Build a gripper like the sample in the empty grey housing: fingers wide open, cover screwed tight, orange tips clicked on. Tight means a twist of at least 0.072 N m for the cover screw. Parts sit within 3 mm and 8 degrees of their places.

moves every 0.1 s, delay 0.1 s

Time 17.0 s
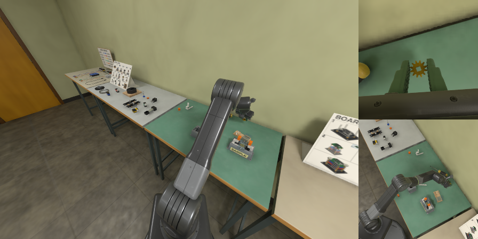C538 R628639432545582536563500422026e547547351

R454485480498504501500
R453488479498504501500
R452489479499503500500
R452490480499503500500
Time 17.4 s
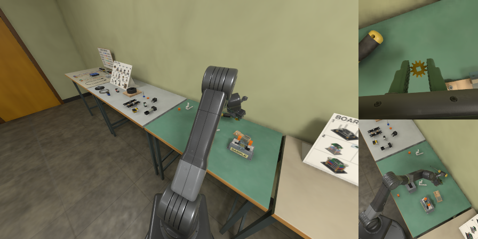C538 R609633423546583532557499418026e535534343

R452492480
R452494480500501500500
R452494480501501500500
R452495480
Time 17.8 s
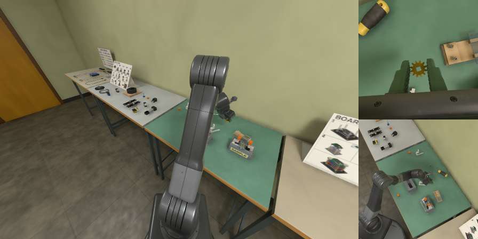C538 R588629414548583530555498416026e524525335

R452496480501500499500
R452498480501499499500
R452500481502498500500
R452502481502497501500
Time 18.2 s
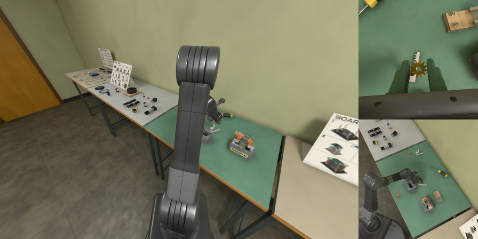C538 R567628406549581531555499416026e514518325

R452506481501497501500
R459511483500497501500
R472518488499498501500
R485517494498499501500
